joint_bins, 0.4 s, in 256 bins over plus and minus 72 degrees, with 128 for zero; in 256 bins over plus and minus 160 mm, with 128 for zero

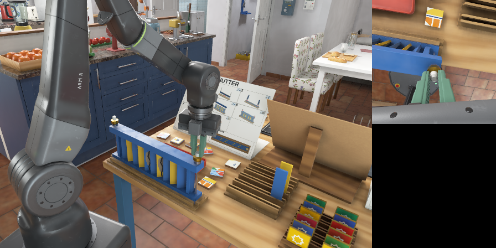R joints 23 25 102 0 54 155, 399 -213 993, 0 0 -100, 3 -100 0, 13. Torso joints 479. Base. Camera -245 -451 1429, 82 35 -45, 41 -91 3

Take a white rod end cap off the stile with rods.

128 127 127 128 130 128 20 128 128 128 128
